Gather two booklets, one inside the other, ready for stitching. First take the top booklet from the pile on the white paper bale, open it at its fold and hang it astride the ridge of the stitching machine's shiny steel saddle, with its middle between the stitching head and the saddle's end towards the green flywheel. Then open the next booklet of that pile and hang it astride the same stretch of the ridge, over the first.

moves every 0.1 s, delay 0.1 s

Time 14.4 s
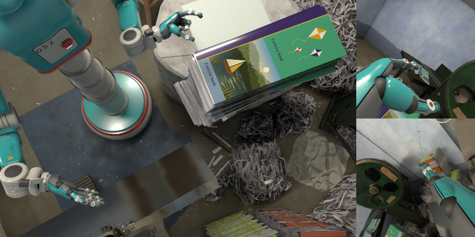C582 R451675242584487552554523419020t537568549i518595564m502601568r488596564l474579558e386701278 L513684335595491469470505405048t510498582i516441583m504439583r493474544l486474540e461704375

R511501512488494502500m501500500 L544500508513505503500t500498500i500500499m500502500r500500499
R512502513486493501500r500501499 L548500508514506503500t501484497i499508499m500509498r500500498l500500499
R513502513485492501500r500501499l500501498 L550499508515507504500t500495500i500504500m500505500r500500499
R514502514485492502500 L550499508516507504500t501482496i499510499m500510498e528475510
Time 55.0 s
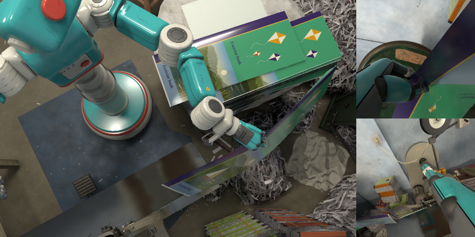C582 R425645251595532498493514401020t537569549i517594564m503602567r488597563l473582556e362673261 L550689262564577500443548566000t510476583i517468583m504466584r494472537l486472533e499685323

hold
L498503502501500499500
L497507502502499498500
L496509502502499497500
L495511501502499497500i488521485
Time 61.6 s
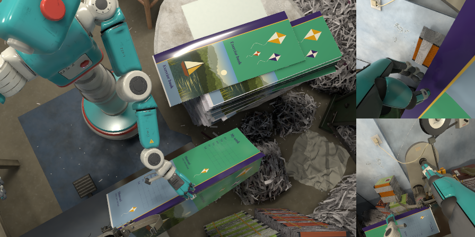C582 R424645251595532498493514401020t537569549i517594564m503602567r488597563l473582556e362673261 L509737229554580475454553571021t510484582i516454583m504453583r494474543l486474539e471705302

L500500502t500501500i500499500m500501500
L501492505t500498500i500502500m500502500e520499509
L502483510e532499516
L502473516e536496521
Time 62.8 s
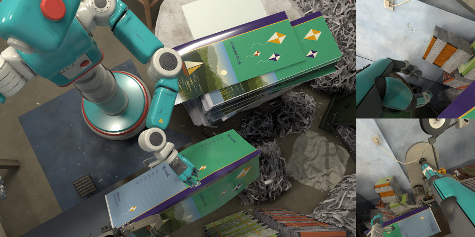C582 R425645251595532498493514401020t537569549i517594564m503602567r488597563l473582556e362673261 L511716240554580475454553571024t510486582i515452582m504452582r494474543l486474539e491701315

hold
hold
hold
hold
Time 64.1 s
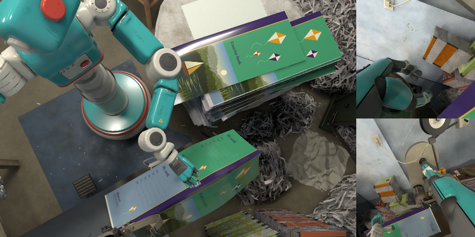C582 R425645251595532498493514401020t537569549i517594564m503602567r488597563l473582556e362673261 L511716240554580475454553571024t510486582i515452582m504452582r494474543l486474539e490705315

Le488518497
Le486518496
Le485516495
L501501503e487514497
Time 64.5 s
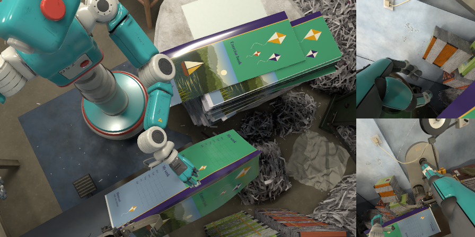C582 R425645251595532498493514401020t537569549i517594564m503602567r488597563l473582556e362673261 L511716240554580475454553571024t510486582i515452582m504452582r494474543l486474539e486711314

L506502512498500499500e497515508
L512504523495501498500
L518506531493501497500
L521507536492501497500
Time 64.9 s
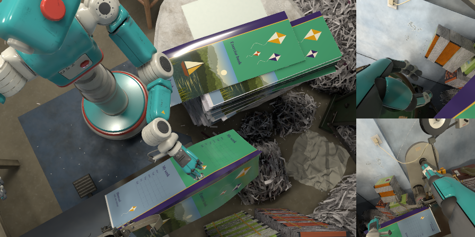C582 R425645251595532498493514401020t537569549i517594564m503602567r488597563l473582556e362673261 L516717248556577470456559568024t510486582i515452582m504452582r494474543l486474539e486720321

L523507541491501497500
L525507544490501496500
L526508546490501496500
L526509548490502496500
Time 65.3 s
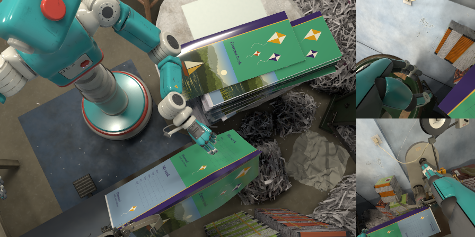C582 R425645251595532498493514401020t537569549i517594564m503602567r488597563l473582556e362673261 L527720266559569458461570560024t510486582i515452582m504452582r494474543l486474539e491725342

L526509548490502496500
L524509548491501496500
L521509547492501497500
L519509544493501498500
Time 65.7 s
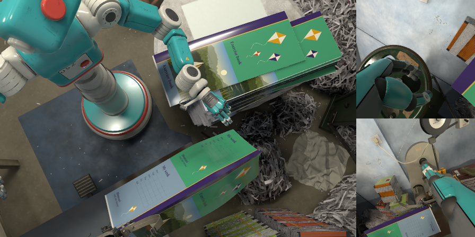C582 R425645251595532498493514401020t537569549i517595564m503602567r488597563l473582556e362673261 L537723286561560448466579551024t510486582i515452582m504452582r494474543l486474539e490726362

L515509541495500498500
L511509539497500499500
L507509537498500500500
L505509537498500501500
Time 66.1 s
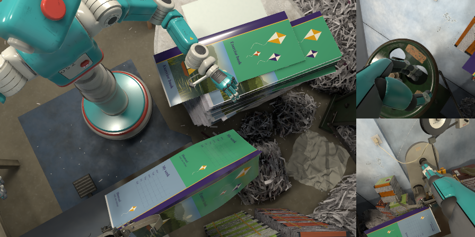C582 R425645251595532498493514401020t537569549i517594564m503602567r488597563l473582556e362673261 L543727303562556444468582547024t510486582i515452582m504452582r494474543l486474539e484726373

L502509538
L500510539499500501500
L499510540
L498511542499500501500
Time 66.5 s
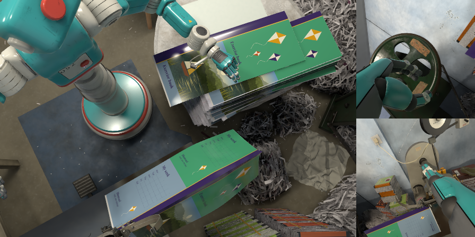C582 R425645251595532498493514401020t537569549i517595564m503602567r488597563l473582556e362673261 L543730319561556443466583545024t510486582i515452582m504452582r494474543l486474539e477725382

L497511542499500502500
L496511542
L495511541499499501500
L494511541499499502500e483498510
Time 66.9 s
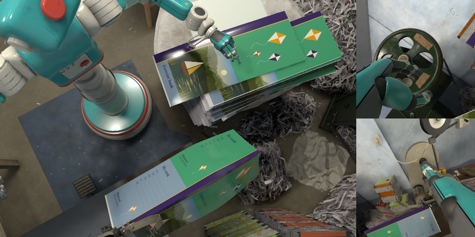C582 R425645251595532498493514401020t537569549i517594564m503602567r488597563l473582556e362673261 L542734335560556443465582544024t510486582i515452582m504452582r494474543l486474539e472723388

L493510540499500502500
L493510538499500502500
L494510536499500502500
L494509535
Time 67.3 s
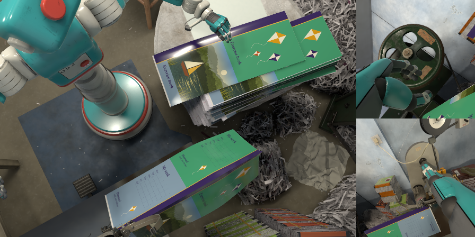C582 R425645251595532498493514401020t537569549i517594564m503602567r488597563l473582556e362673261 L539739354558557442462582543024t510486582i515452582m504452582r494474543l486474539e465721392

L494509532500500502500
L494509529
L495507526500500501500
L495506523500500501500
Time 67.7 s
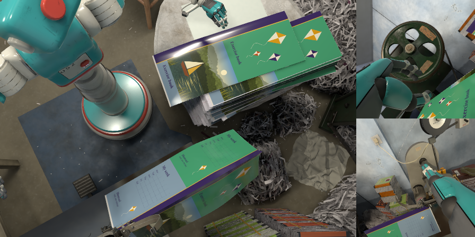C582 R425645251595532498493514401020t537569549i517594564m503602567r488597563l473582556e362673261 L537742365557558442460581543024t510486582i515452582m504452582r494474543l486474539e463720394

L496505519
L497505515499500501500
L499503508
hold
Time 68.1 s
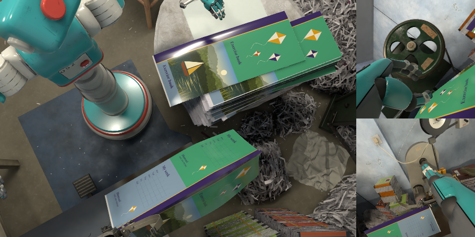C582 R425645251595532498493514401020t537569549i517594564m503602567r488597563l473582556e362674261 L536743373556559441459581542024t510486582i515452582m504452582r494474543l486474539e464719394

hold
L499501500
hold
hold
L499502499
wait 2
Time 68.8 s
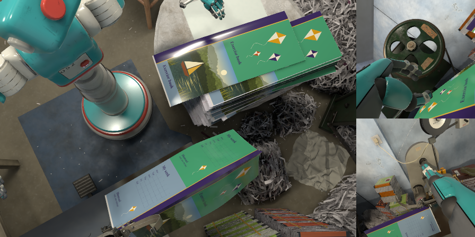C582 R425645251595532498493514401020t537569549i517594564m503602567r488597563l473582556e362673261 L536744373556559441459581542024t510486582i515452582m504452582r494474543l486474539e464719394

hold
R499503500 L500503501
R500511499e507511494 L500510501e501506501
R500520499e512522490 L500519500501500500500e501513502
R500525499e511527490 L500525500e502518501
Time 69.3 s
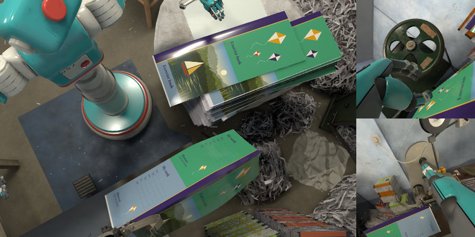C582 R425649251595532498493514401020t537569549i517594564m503602567r488597563l473582556e364679259 L536748373556559442459581543024t510486582i515452582m504452582r494474543l486474539e464722394

R499526500e508527493 L499526500e503518500
R498525501e507525494 L499525500e503518500
R498519501e511521493 L500519500e501516501
R499511501e513513493 L500510500e499510503
